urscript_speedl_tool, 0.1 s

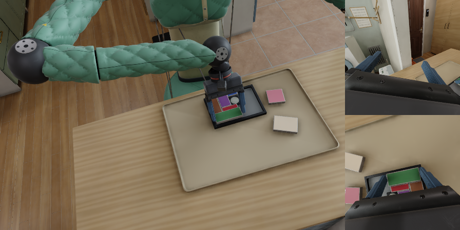R 50 790 492, 12 86 -49, -97 0 -23, 88. L 465 464 571, -19 7 -98, -91 36 20, 110. Camera 831, -14 84 53, 99 17 0

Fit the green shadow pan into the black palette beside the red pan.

speedl(in_tool([-0.005, 0.006, 0.015, 0.00, 0.00, 0.00]), a=5) # right
rq_move(62) # right
speedl(in_tool([0.000, 0.000, 0.000, 0.00, 0.00, 0.00]), a=5) # left
rq_move(0) # left
